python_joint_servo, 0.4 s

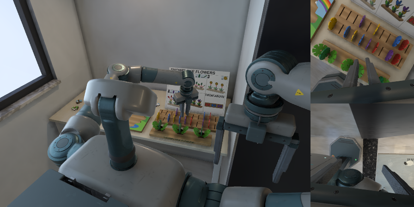R joints 6 123 59 139 -20 96 -110, 185 -278 421, 0 0 -100, 0 -100 0, 128. L joints 103 15 -105 82 -89 80 112, 714 63 142, 19 10 -98, 72 -69 7, 22. Torso joints 607. Base. Camera -216 -247 845, 74 40 -54, 44 -89 -5
right.servo_j([0.107, 2.140, 1.021, 2.428, -0.356, 1.669, -1.913])
right.gripper.move(0.128)
left.servo_j([1.793, 0.269, -1.840, 1.425, -1.547, 1.402, 1.953])
left.gripper.move(0.022)
torso.move(0.607)
base.move(0.000, 0.000, 0.000)

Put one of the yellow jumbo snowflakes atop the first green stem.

right.servo_j([0.107, 2.139, 1.021, 2.431, -0.357, 1.667, -1.912])
left.servo_j([1.791, 0.362, -1.871, 1.468, -1.635, 1.320, 1.566])
torso.move(0.608)
